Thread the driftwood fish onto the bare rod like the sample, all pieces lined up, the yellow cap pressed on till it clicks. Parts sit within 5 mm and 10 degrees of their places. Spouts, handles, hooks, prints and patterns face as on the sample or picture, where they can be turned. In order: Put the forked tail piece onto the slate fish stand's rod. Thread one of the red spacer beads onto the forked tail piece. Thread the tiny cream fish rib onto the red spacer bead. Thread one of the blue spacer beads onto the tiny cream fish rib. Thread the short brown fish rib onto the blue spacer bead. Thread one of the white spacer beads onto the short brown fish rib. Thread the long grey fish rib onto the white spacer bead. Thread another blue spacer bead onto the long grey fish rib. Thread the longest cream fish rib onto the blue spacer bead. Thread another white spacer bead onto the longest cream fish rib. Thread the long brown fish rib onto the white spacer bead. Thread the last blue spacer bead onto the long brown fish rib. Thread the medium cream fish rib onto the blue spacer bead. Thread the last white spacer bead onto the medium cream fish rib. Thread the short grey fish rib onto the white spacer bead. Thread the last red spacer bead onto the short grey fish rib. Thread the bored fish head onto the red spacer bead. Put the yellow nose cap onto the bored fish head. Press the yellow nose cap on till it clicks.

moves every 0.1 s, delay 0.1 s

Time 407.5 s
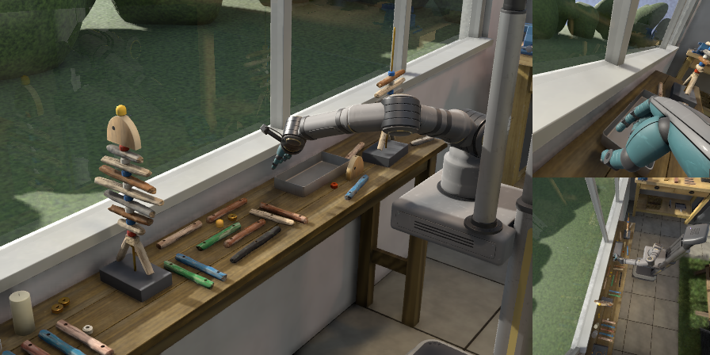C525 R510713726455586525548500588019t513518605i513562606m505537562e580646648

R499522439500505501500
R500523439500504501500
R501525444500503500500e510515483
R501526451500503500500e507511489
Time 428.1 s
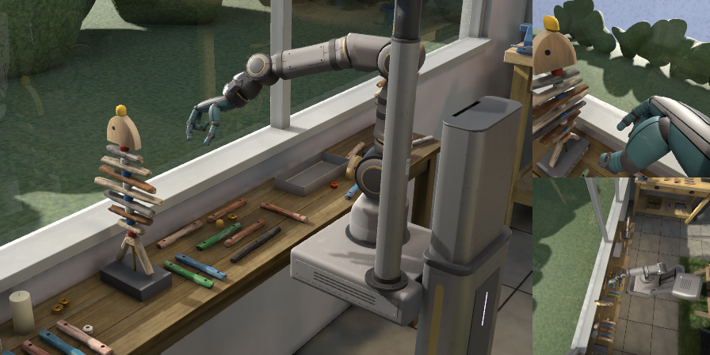C525 R463657638469585457418500558025t513513605i513564606m505537562e572604618

R498525485500501500500
R497539476500502500500
R496548470
R495554467500502500500
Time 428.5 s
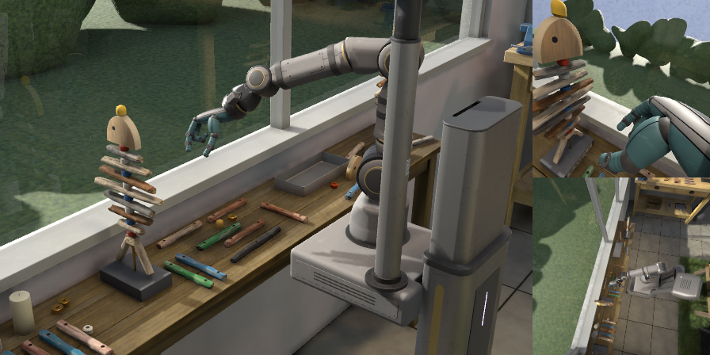C525 R462664634469585457419500559025t513513605i513564606m505537562e571604618

R494554466500502500500
R493552466500503500500
R492550466500503500500
R490550464e458505496
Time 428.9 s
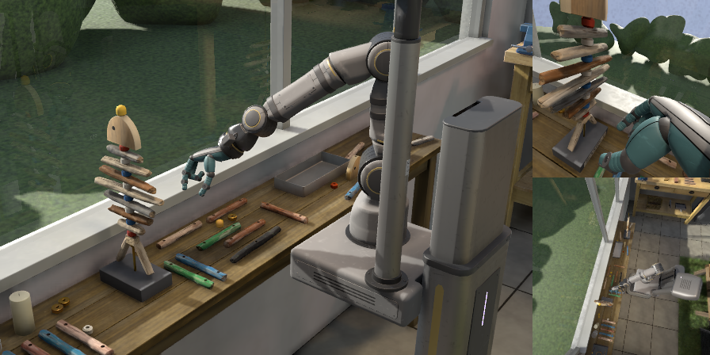C525 R459686620468585458421500561025t513513605i513564606m505537562e560604620

R488550462500502500500
R485549460
R483548460500503500500
R480546459
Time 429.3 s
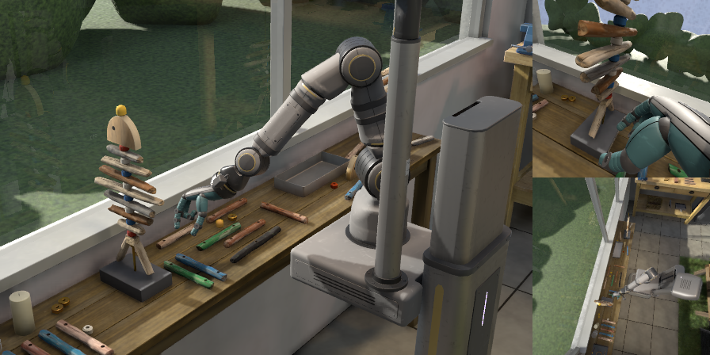C525 R455701608467585459422500563025t513513605i513564606m505537562e547607617

R476543457500503501500
R470536457
R463529457500502500500
R456517460499503500500
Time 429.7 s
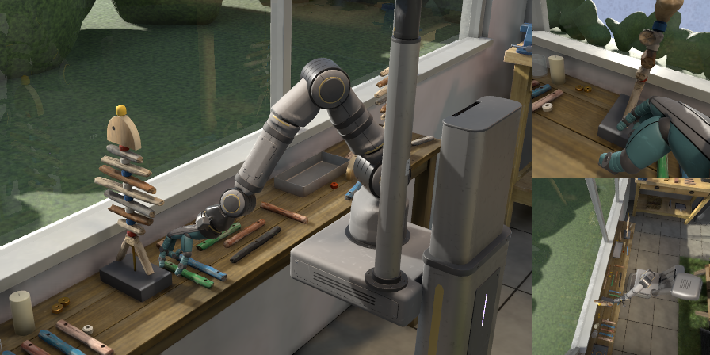C525 R447717593465585460424500565025t513513605i513564606m505537562e530616607

R450508462
R446503463500502501500
R445504465500502501500
R447510470
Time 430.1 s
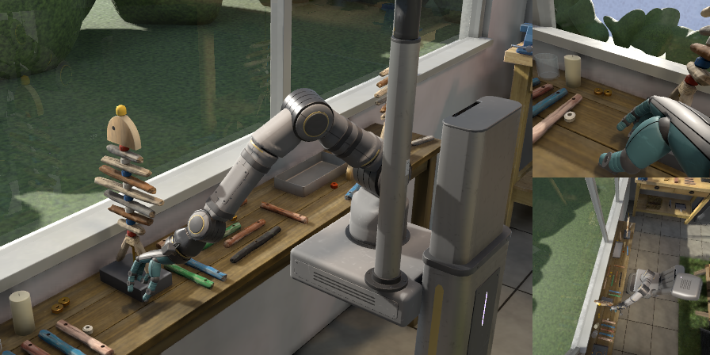C525 R427723577464585462427500568025t513513605i513564606m505537562e519633593

R452514478
R463516488499501500500
R474514495
R486508500
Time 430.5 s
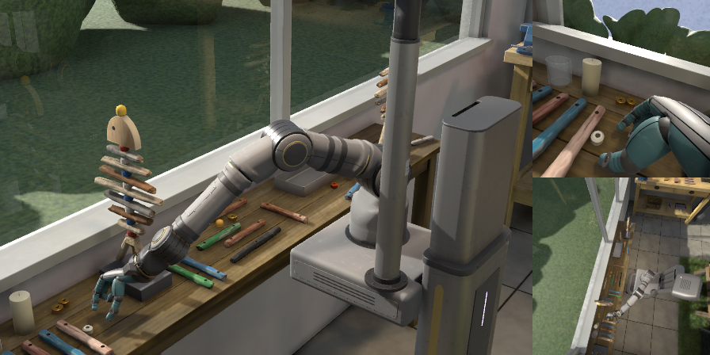C525 R412729570464585462428500569025t513513605i513564606m505537562e509647596

hold
R498499501
hold
hold
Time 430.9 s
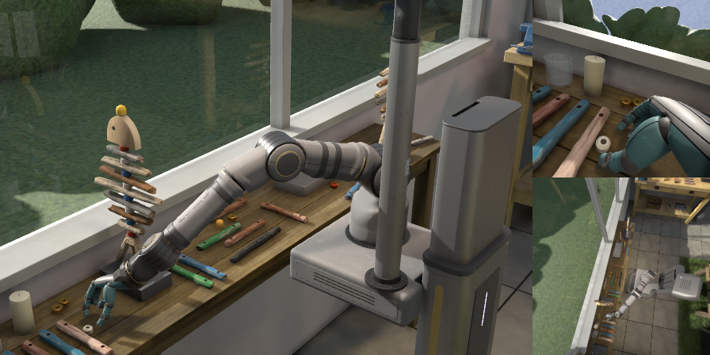C525 R409731569464585462428500569025t513513605i513564606m505537562e508650596

R497507497t500504500i500495500
R494514494t500506500i500493500
R493516494i500493500
R494512496t500505500i500493500
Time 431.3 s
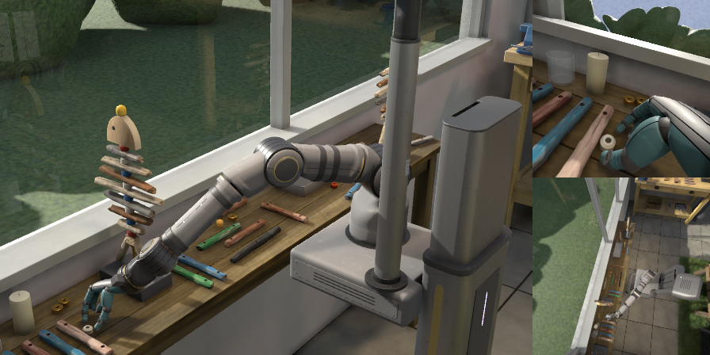C525 R407734568464585462428500569017t513518605i513558606m505537562e507655596

Rt500505500i500493500
Rt500505500i501493500
R500499500t500505500i501493500
Rt500503499i501495499
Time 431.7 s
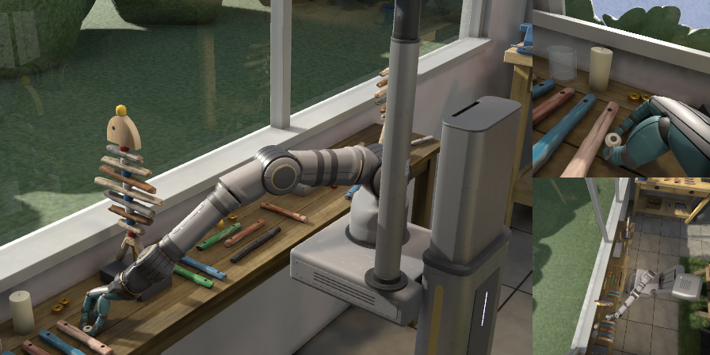C525 R407736567464585462428500569010t513522605i513552607m505537562e506657596

Rt500508498i501491497m500500498
Rt501513496i502487495m500500497
Rt501514496
R500497501m500500497
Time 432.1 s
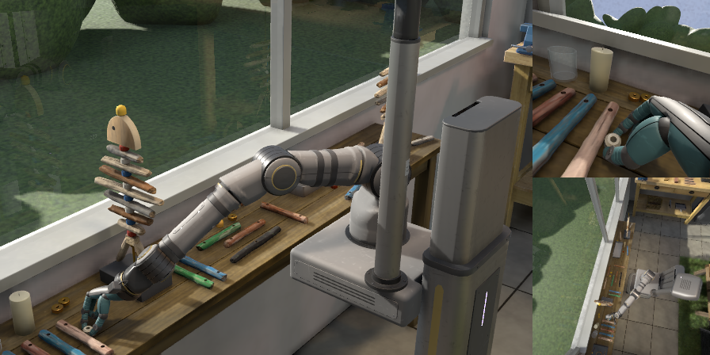C525 R407736567464585462428500569009t513522605i514551606m505537560e506657596

R500487501
R502474501m500500497
R510458502500502500500
R519449503500504500500
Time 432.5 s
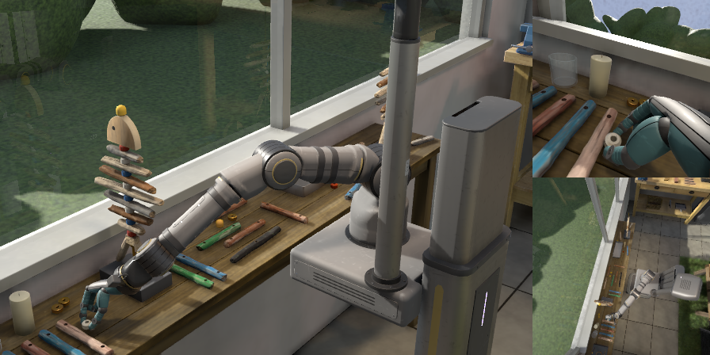C525 R407731567464585462428500569009t513523604i514551606m505537557e507655596

R529444504500507500500t502512497m500500498
R536444506500511500500e531446499
R541445507500514500500
R543446507500516500500m500500498
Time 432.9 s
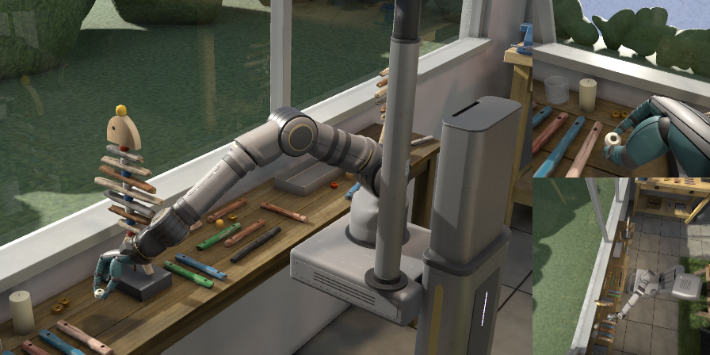C525 R417711568459585465435500576009t513523605i514551606m506537555e514636597

R544448507500516500500
R545448508500517499500
R544449511500517499500
R543449514500517499500
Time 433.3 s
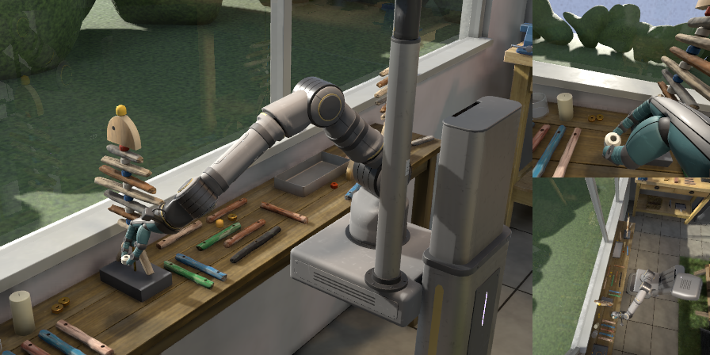C525 R434690571453584475453500589009t513523605i514551606m506537553e530618599

R539452518501516499500
R534456520501515499500
R525466521500512499500
R516476519500509499500
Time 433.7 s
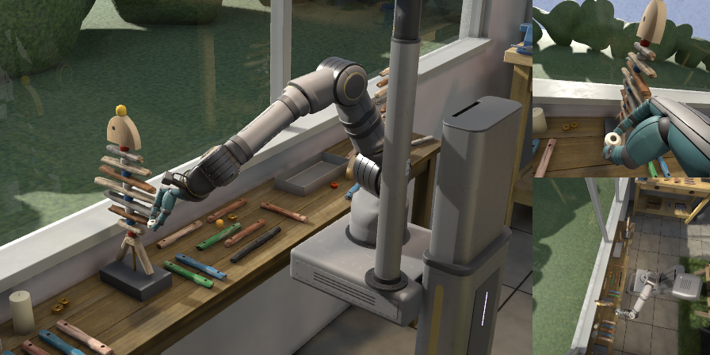C525 R446674578449585484470500595009t513523605i514551606m506537553e541611604

R508487513
hold
R501498502500501500500
hold
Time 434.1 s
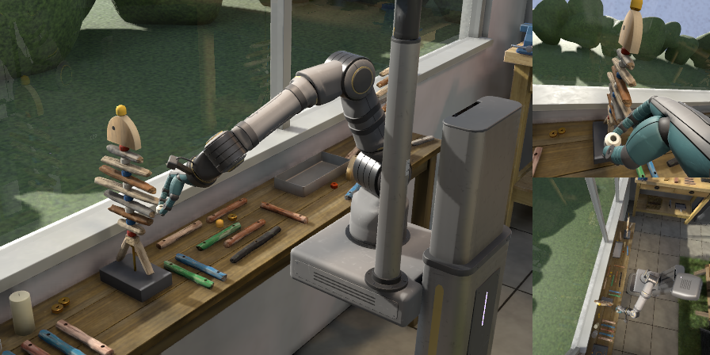C525 R448671581449585486474500597009t513523605i514551606m506537553e543610606

hold
hold
hold
R501499503
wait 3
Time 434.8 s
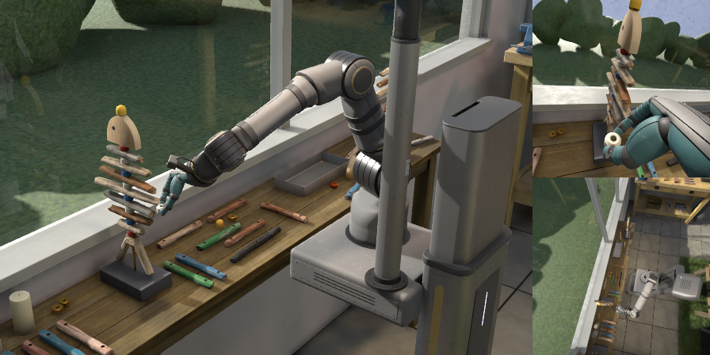C525 R449671581449585487474500597009t513523605i514551606m506537553e543609606

hold
B500499500
B499495500
B498489500
B498482500
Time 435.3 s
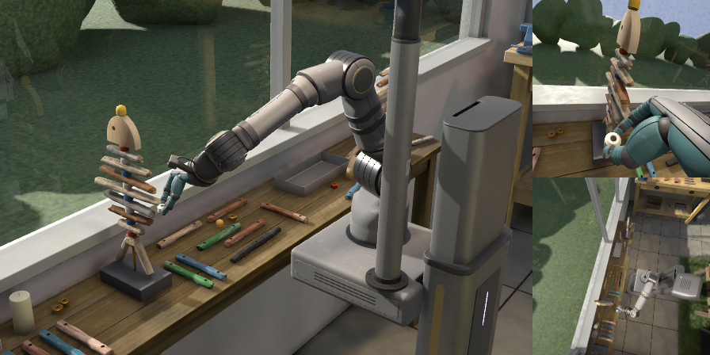C525 R449671582449585487474500597009t513523605i514551606m506537553e544609606

B497477500
B496471500
B495466500
B495461500
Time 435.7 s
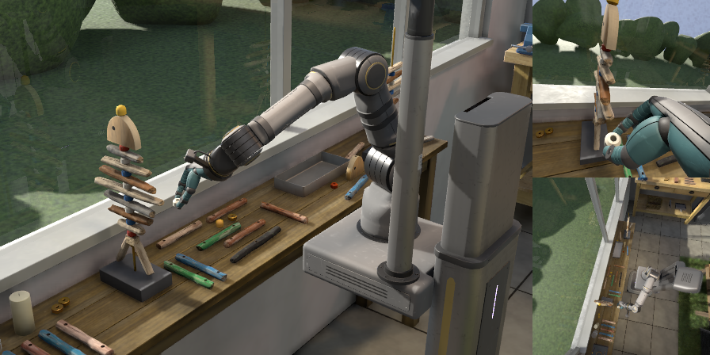C525 R457671589449585487474500597009t513523605i514551606m506537553e551609613

B494456499
Rt502512496m500501499 B493451499
B493446500
B492442500
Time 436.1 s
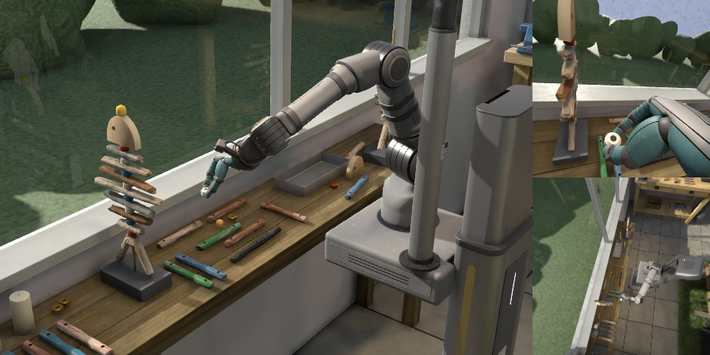C525 R472671603449585487475500597009t514523604i514551606m506538553e565609625

B491439500
B491436499
B491433500
B491430500
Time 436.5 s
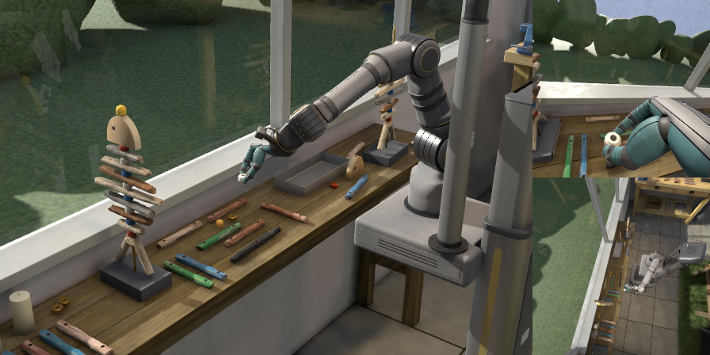C525 R495671623449585487475500597009t514523604i514551606m506538552e589609647

B490428500
B490427499
B490426499
B490425500
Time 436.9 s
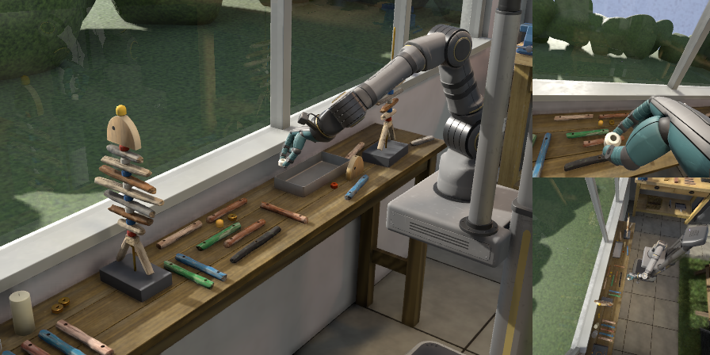C525 R515671641449585487475500597009t514523604i514551606m506538552e607609663

B490425500
B490426500
B490427499
B490428499
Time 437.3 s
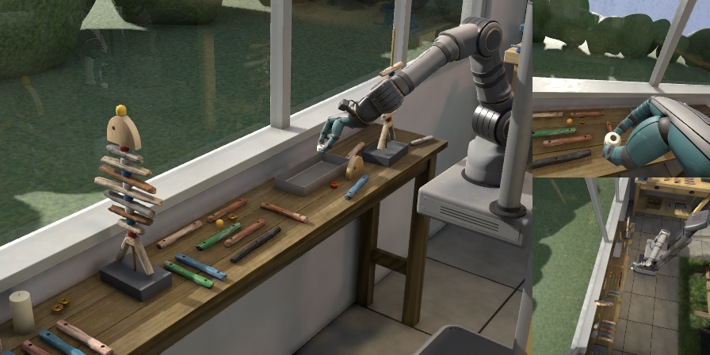C525 R542671665449585487475500597009t514523604i514551606m506538552e636609690

B490429500
B490432500
B491435500
B492438499
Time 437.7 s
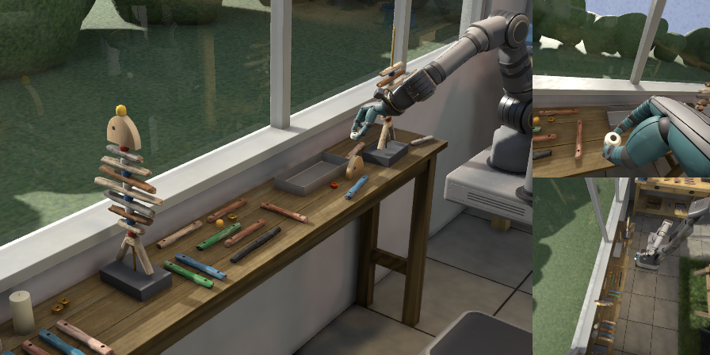C525 R562671683449585487475500597009t514523604i514551606m506538552e653609704

B492441500
B492445500
B493450500
B494455499
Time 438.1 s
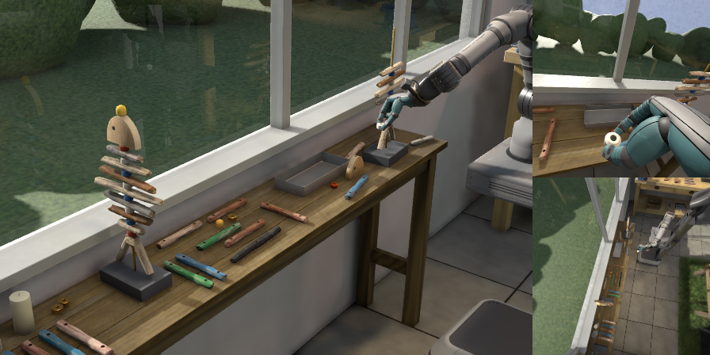C525 R582671701449585487475500597009t514523604i514551606m506538552e677609725

B495460500
B495464500
B496470500
B496476500
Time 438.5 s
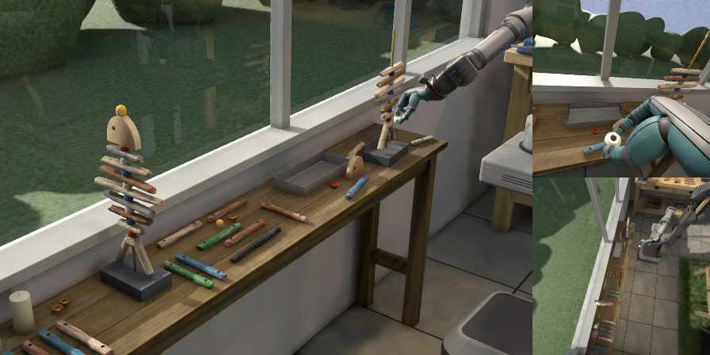C525 R593671711449585487475500597009t514523604i514551606m506538552e686609733

B497481500
B498487500
B500493500
hold
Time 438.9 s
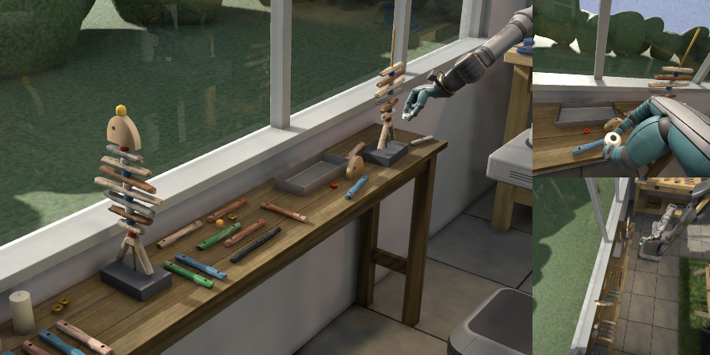C525 R598671716449585487475500597009t514523604i514551606m506538552e693609739

hold
hold
hold
hold
R502493510500503500500
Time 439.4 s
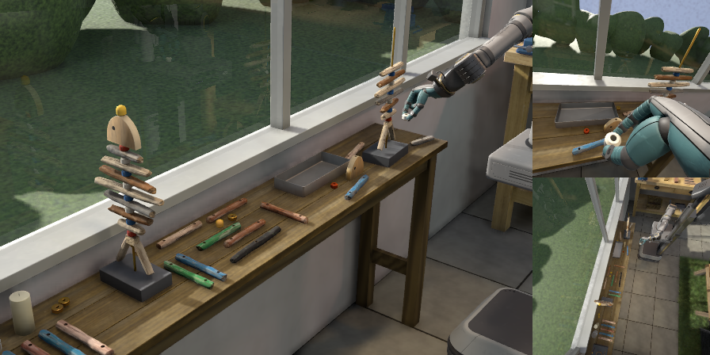C525 R598671716449585487475500597009t514523604i514551606m506538552e693609739

R505486520500506500500
R506477534500510500500
R506472543500512500500t501512498i501487495
R504469550500514500500
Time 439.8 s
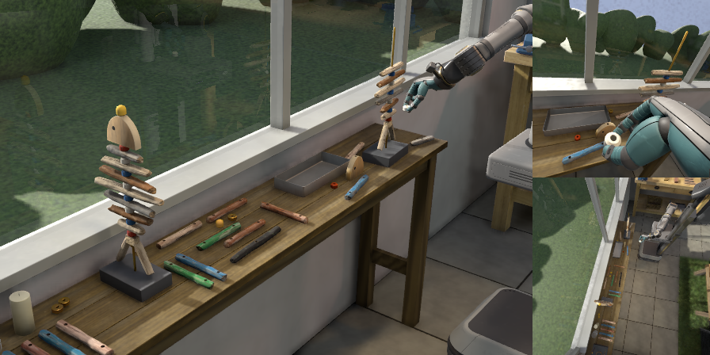C525 R599666723448585491483500599009t514523604i514551606m506538552e695608741

R502468552500515500500
R501467553500515500500
R500467554500515500500
R500467554500515500500
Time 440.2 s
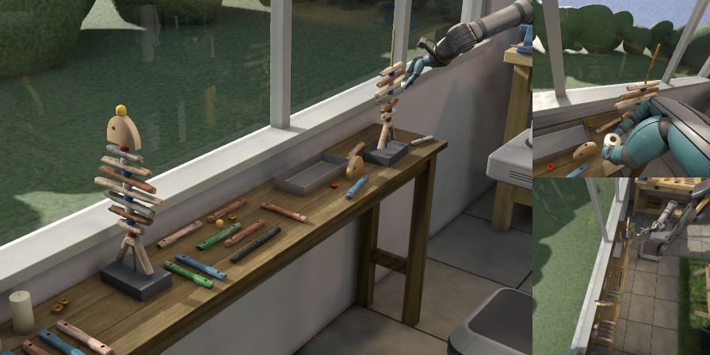C525 R600653744447585501503500600010t514522605i513550605m506538552e699606746

R499468554500515500500
R499469554500515500500
R498470554500515500500
R499470555500515500500
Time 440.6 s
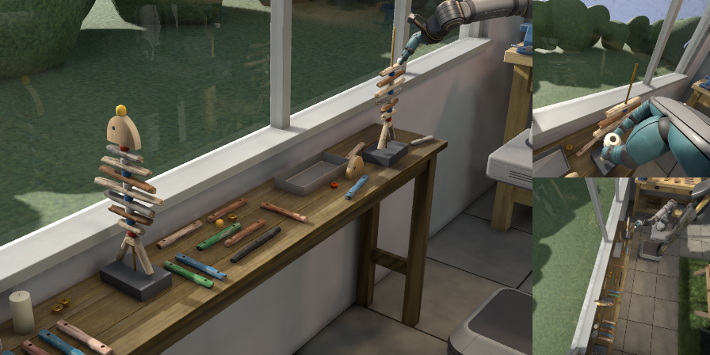C525 R600643761448585510519500598010t514522605i513550605m506538552e698606748

R499471555501515500500
R500472556501515500500
R501474556501514500500
R502478554500511501500
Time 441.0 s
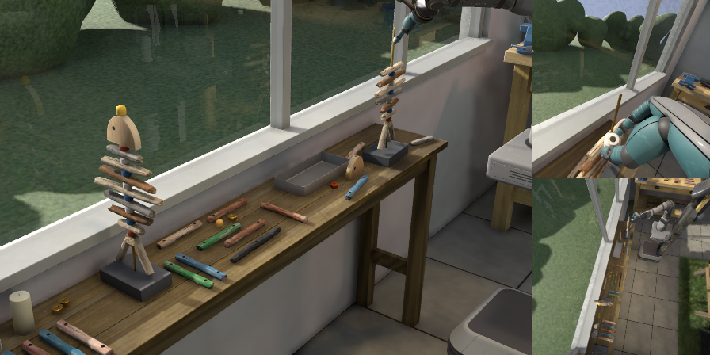C525 R600633781451585520537500593010t514522605i513550605m506538552e694608750

R503482549500507501500
R503486540500504500500
R503490530
R501495517
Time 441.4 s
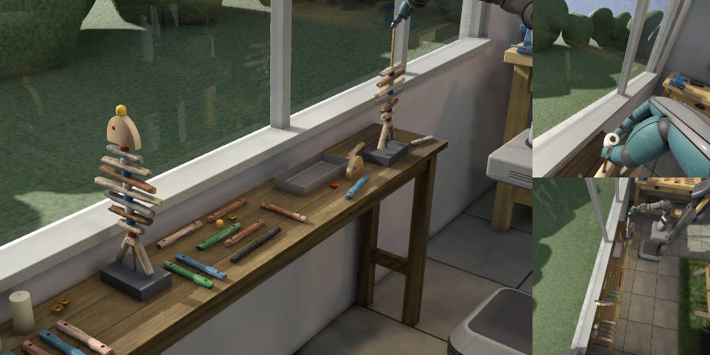C525 R601627797453585523545500589010t514522605i513550605m506538552e689609753

R501498508
hold
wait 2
R501501502
R503503503
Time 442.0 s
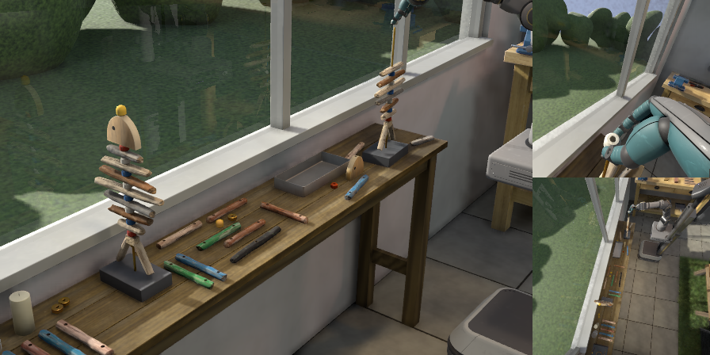C525 R601626800453585524545500589010t514522605i513550605m506538552e688610754

R503504503
R502504502t500513496i502489496
hold
R500503501
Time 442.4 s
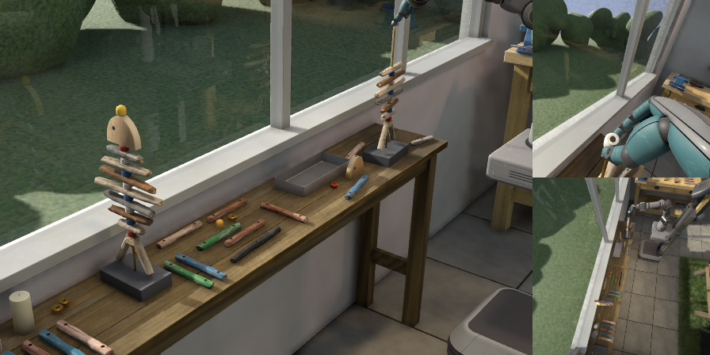C525 R602627800453585524545500589010t514522605i513550605m506538552e689609754

R500503501
R500504501
R501505501
R501505501
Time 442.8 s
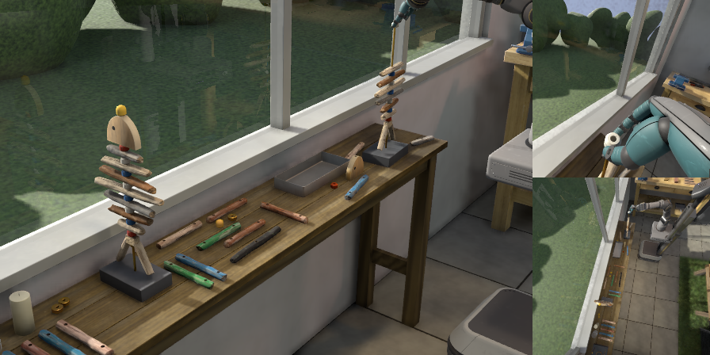C525 R602629800453585524545500589009t513522604i513551605m506538552e690609754

hold
hold
hold
R500511501
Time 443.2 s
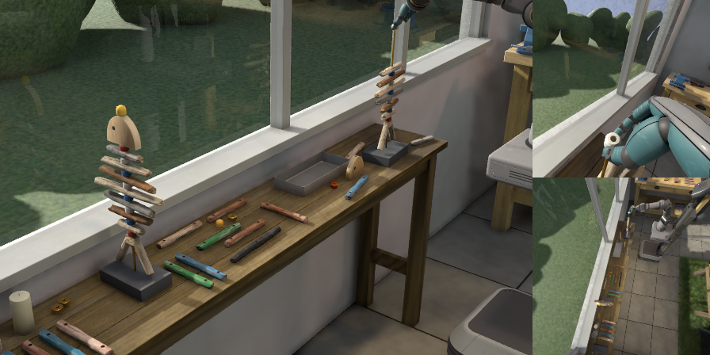C525 R602630800453585524545500589009t513522604i513551605m506538552e690609754

R500523501
R500539501
R500549501
R501552501
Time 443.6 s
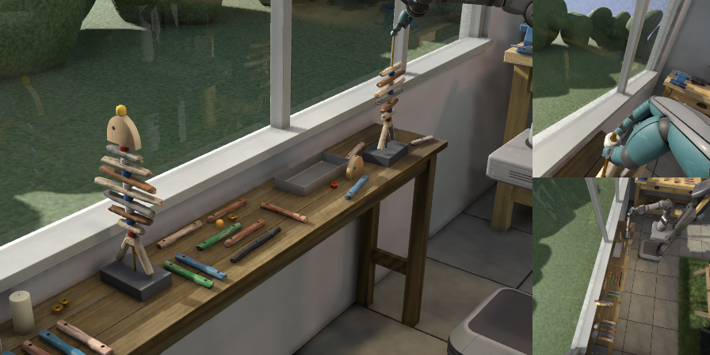C525 R602637800453585524545500589009t513522604i513551605m506538552e691608754

R501549501
R501539500
R501529501e497501496
R500516501
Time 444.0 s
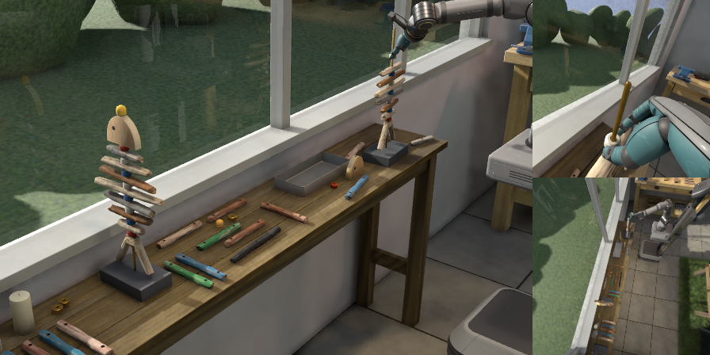C525 R602654800453585524545500589009t513522604i513551605m506538552e692608754

R500507501
hold
R501500501
hold
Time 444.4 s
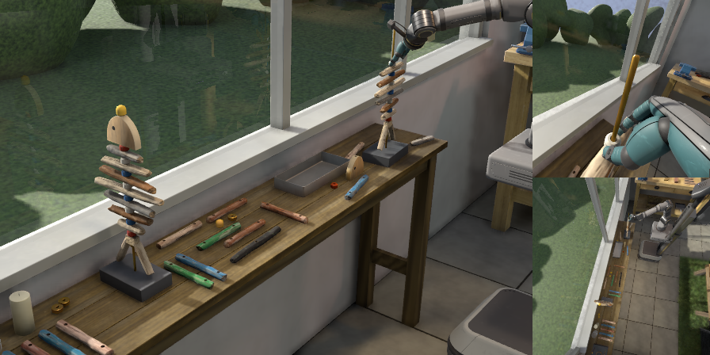C525 R602659800453585524545500589009t513522604i513551605m506538552e691608753

Rt500510498i501491497
R500500501t500503499i500497499
R500502501t500499500i500501500
Rt500499500i500501500
Rt500498500i500502500
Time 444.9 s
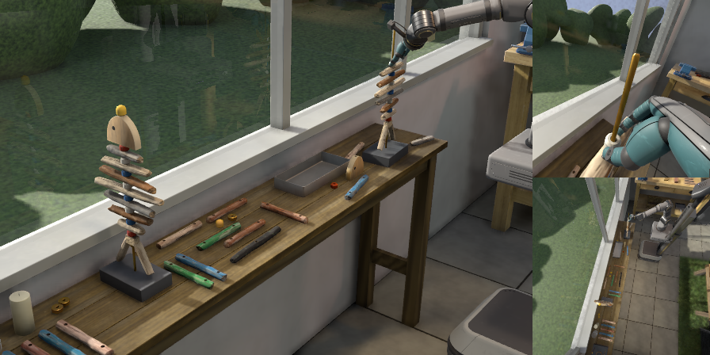C525 R602659800453585524545500589012t513521605i513552606m506538552e691609753

Rt500498500i500502500
R501499501t500494500i500507500m500500501
R507491498t500489500i500515500m500500502
R515484495t500489500i500515499m500498506
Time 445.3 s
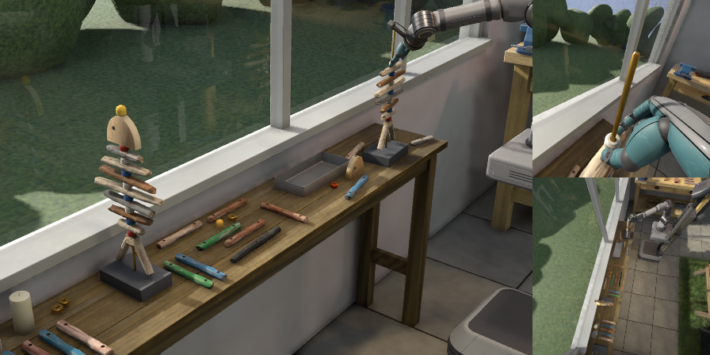C525 R603658800453585524545500589021t513515605i513560606m506538553e692608753

R526482497500498501500t500496500i500506500m500498506
R533489504500495501500t500502500m500499506
R539503517500490500500i500498500m500500504
R542518528500484499500
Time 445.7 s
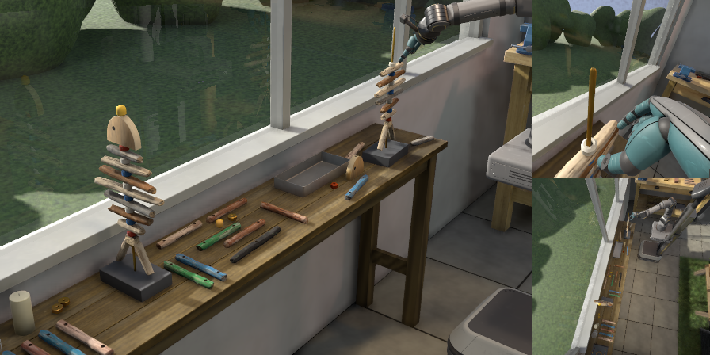C525 R611654800451584522542500591027t513512605i513566606m506536560e700605754

R540531534500480499500t499501500m500501502
R537538536500478500500
R532543535500478500500
R528547534500478500500
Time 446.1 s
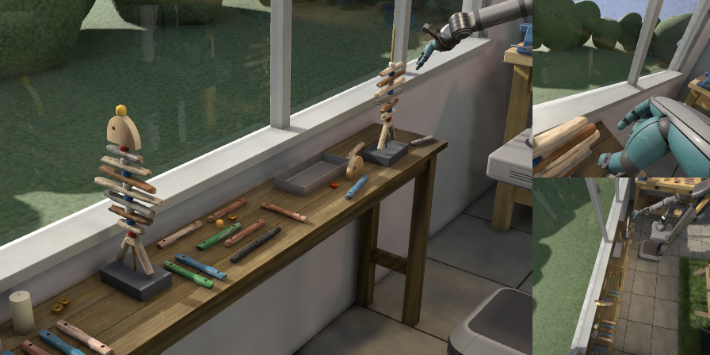C525 R625665811448585510519500598026t513513605i513565605m506537562e716604756

R523551531500478500500
R519551529500478500500
R514544522499481500500
R510535516499485500500
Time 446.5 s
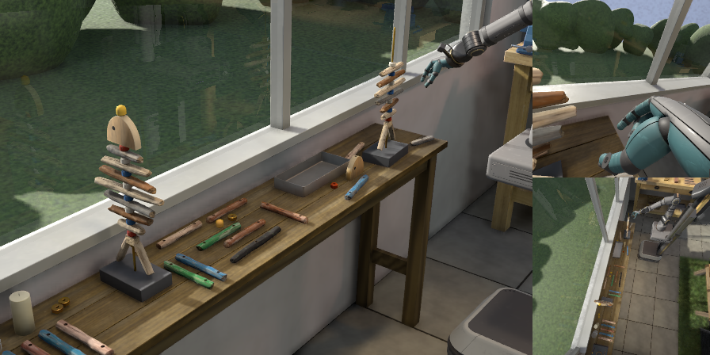C525 R633683821447585496491499600026t513513605i513565605m506537563e717604757

R507528512499489500500
R506526512500490500500
R506533514501488501500
R507544516501483501500e454514525
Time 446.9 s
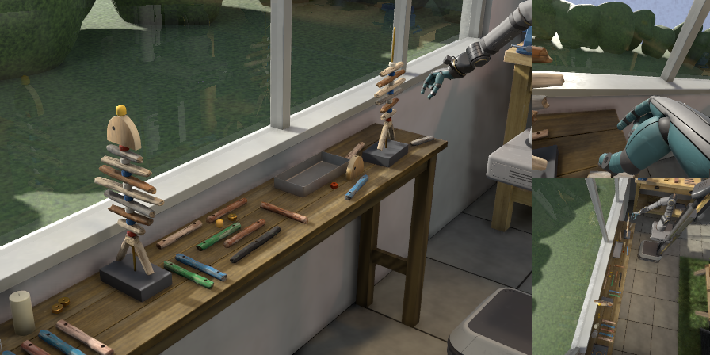C525 R636695826449585486474500597026t513513605i513565605m506537563e705605761

R508554517500480500500
R508560516499478500500
R507560513499479500500
R505557512500482501500
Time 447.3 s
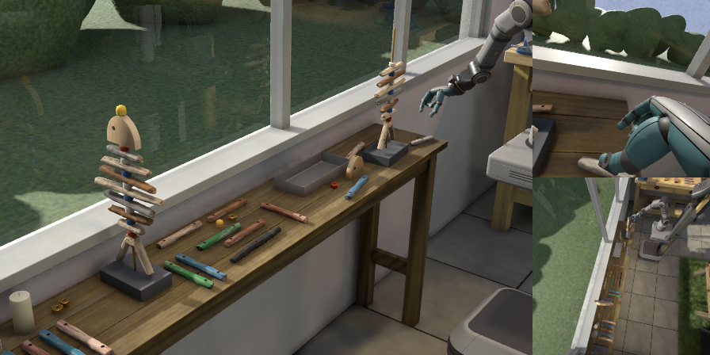C525 R639713831454585475453500588026t513513605i513565605m506537563e690612771

R504547510500487501500
R503536509
R502523505500497500500
R501511503
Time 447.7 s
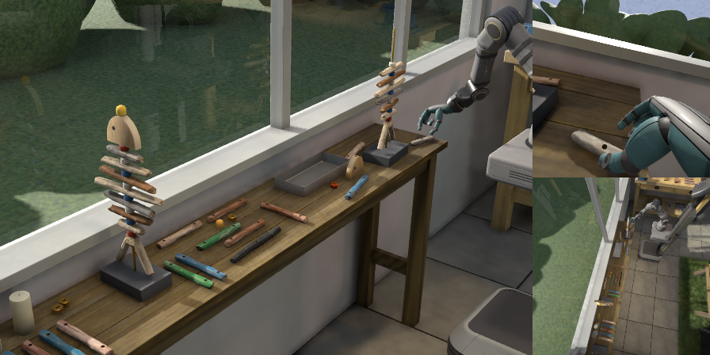C525 R641729834457585468441500581026t513513605i513565605m506537563e678625784

hold
hold
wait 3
R499500499
hold
